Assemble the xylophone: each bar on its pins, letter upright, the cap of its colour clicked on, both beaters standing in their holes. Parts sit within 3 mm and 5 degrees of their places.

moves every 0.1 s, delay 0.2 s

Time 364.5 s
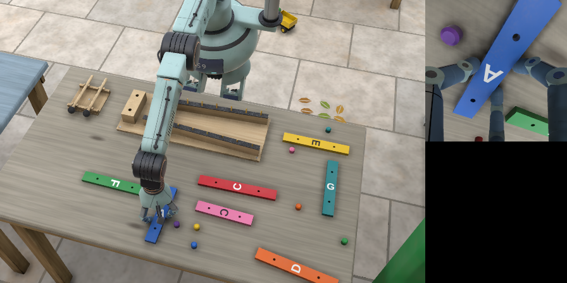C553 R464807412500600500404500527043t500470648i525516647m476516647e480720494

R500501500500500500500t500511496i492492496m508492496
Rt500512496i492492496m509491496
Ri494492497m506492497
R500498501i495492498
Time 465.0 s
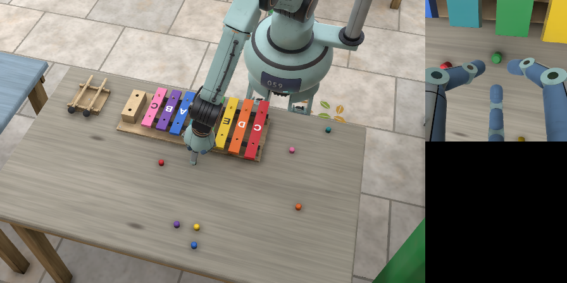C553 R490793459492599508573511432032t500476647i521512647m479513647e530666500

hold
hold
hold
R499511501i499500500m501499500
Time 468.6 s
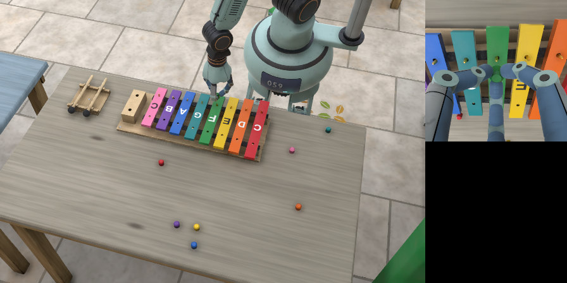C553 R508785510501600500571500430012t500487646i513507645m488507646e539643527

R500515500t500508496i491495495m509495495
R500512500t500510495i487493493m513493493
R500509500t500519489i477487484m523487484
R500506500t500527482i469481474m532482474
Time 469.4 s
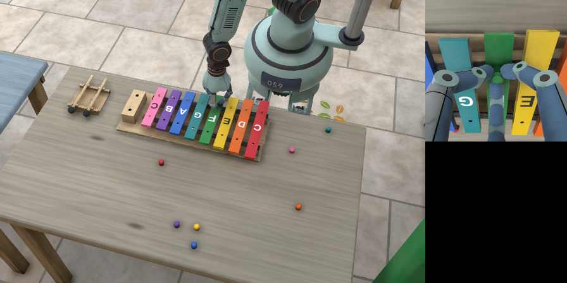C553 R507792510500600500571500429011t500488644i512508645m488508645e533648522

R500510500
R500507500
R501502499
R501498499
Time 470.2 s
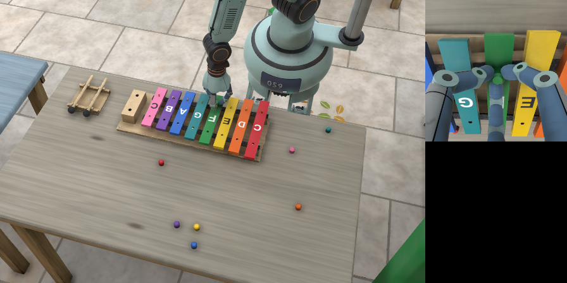C553 R507792510500600500571500430011t500489644i512509645m488507645e533648522

Rt500515492i480487487m520488487
Rt500499500i499500500m501500500
Rt500498500i502501500m498501500
Rt500496499i503502499m497502499
Rt500497499m498501499
Rt500498500
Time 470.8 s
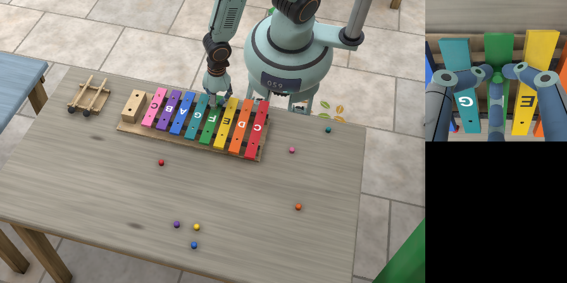C553 R507792510501600500571500430016t500486645i514510646m486509646e533648522

Rt500498501i502500501m498501501
Rt500497502i503500501m498501501
R500493499t500494502i504501501m496502501
R500481497
R498478483i503501501
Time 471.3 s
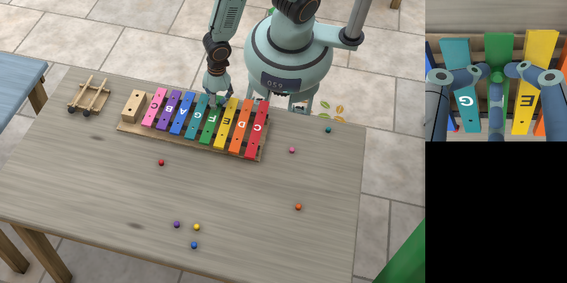C553 R507792510501600500571500429023t500482646i517511646m483510646e534647523

R495486462t500498500
R492496446
R491502440
R492505440
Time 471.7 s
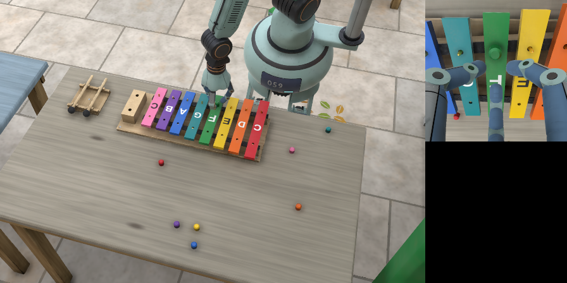C553 R506784499500600500571500429030t500477646i520512647m480511646e539646521

R492505440
R492505441
R492506440
R491506440
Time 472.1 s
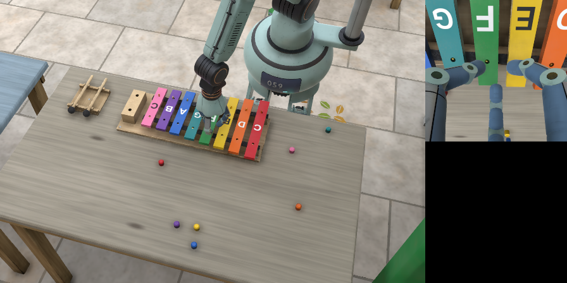C553 R503786473501600501571500429030t500477646i520512647m480511646e536655509

R491505441
R492505442
R492505440
R492506442
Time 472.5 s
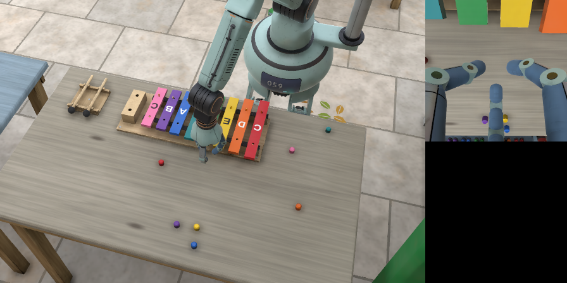C553 R499788447501600501571500429030t500477646i520512647m480511646e533667496

R491506441
R491505442
R491505442
R492505449
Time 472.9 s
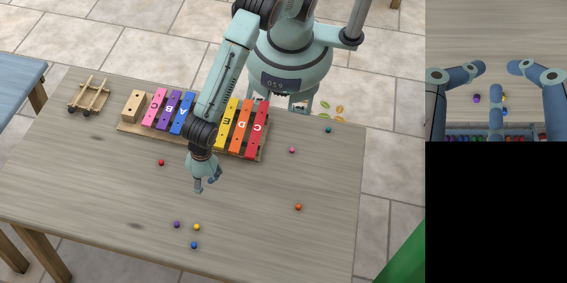C553 R496790422501600501571500429030t500477646i520512647m480511646e531686485

R494504461
R496502477
R498500490
hold
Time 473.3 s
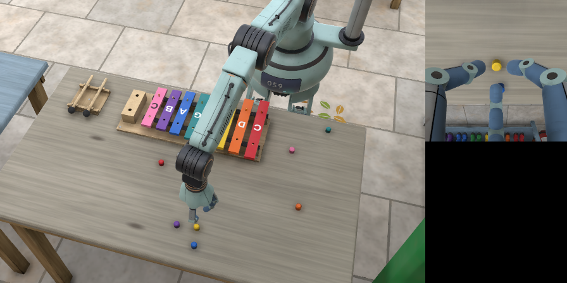C553 R493792402501600501571500429030t500477646i520512647m480511646e530709477

hold
hold
R499510499499501501500
R499520498
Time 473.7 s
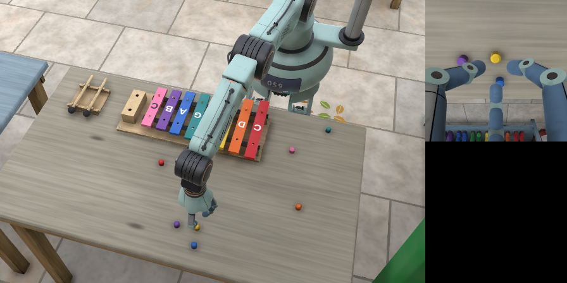C553 R493792401501600500571500430030t500477646i520512647m480511646e530710477

R499526498
R499527499499500500500t500505500i495497500m504498500
R500523500t500510500
R500516500t500505500m504498500
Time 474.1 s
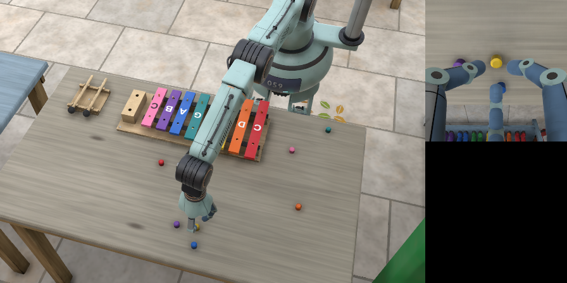C553 R493801401500600500570500429030t500477646i520512647m480511646e529716476

R500509500t500505500i495497499m504498500
Ri496497500m504498500
Rt500501500i499499500m502499500
Rt500506497i492495496m507495496
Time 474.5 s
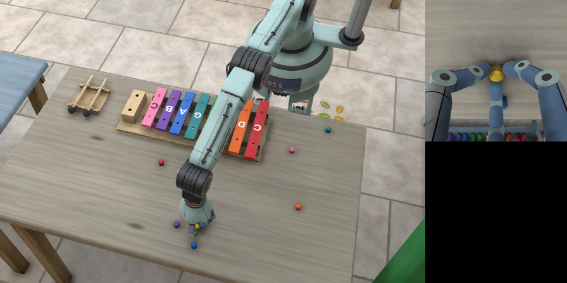C553 R493806401500600499570499429017t500485647i514508647m485509647e529719476

Rt500512494i484491490m515491491
Rt500514492i481489488m518490489
R500498500t500515492i481489487m519490488
R501487502
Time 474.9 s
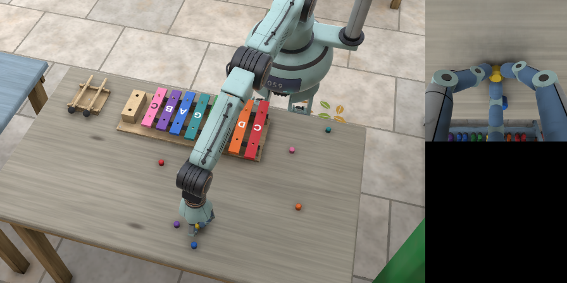C553 R493806401500600499570499429012t500487646i512507646m487507646e529719476

R503476506i481489487
R508476518
R513482531
R518485540
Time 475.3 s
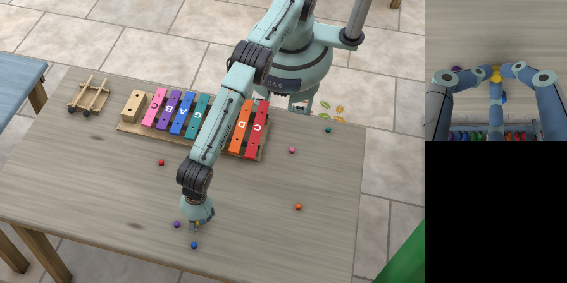C553 R494799404500600499570499429012t500487645i512507646m487507645e530706478

R521486547
R523487553
R524488556
R524488555
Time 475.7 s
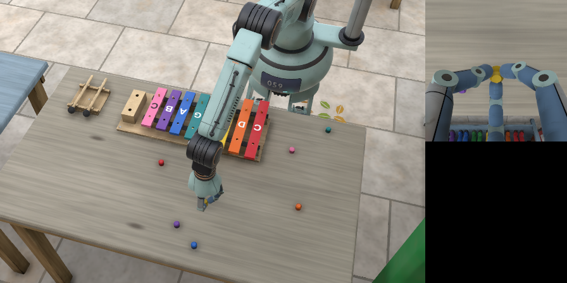C553 R502794421499600498570499429012t500487645i512507646m487507645e535679487

R524488555
R524488555
R524488555
R524488554
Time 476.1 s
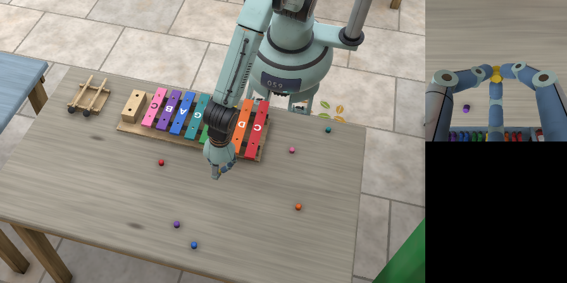C553 R512788444499600498570499429012t500487645i512507646m487507645e541660499

R524488553
R522490548
R516492537
R510495525
